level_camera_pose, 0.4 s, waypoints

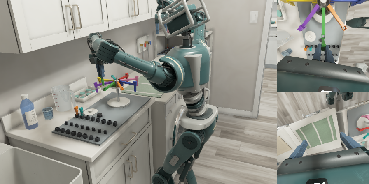R 150 261 1777, 0 100 0, -53 0 -85, 110. L -238 422 1342, 3 100 3, 76 0 -65, 13. Base. Camera 680, -2 37 93, 100 6 0
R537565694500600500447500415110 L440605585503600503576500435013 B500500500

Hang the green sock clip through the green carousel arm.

L442607587502600504588500453000
